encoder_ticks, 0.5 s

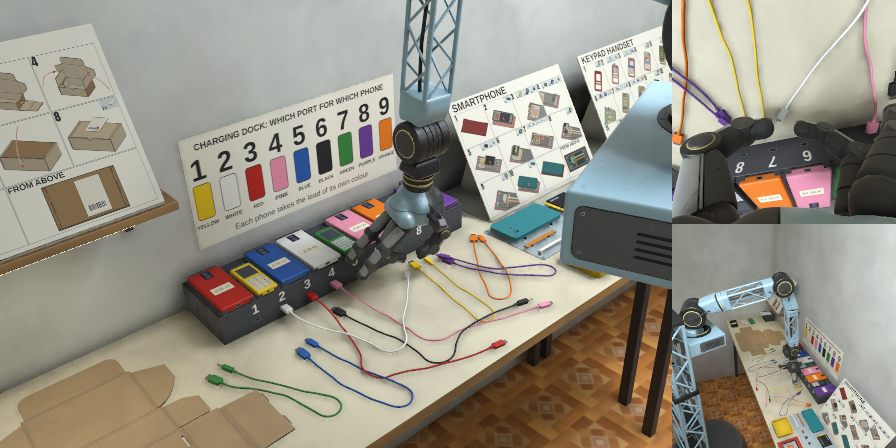R joints 28 68 2 105 -7 1 -76, 612 -260 57, 12 -2 -99, 56 83 5, 24, tips 0 -25 158, 30 124 157, 0 23 160, -30 124 157. Torso joints 793. Base. Camera 17 808 822, 52 -71 -48, -83 -55 -8
2369,2817,2076,3246,1972,2054,1179,24,0,-25,158,30,124,157,0,23,160,-30,124,157,793,0,0,2048

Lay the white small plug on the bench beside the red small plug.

2359,2873,2071,3210,1973,2033,1190,24,0,-25,159,30,124,157,0,22,160,-30,125,157,793,0,0,2048
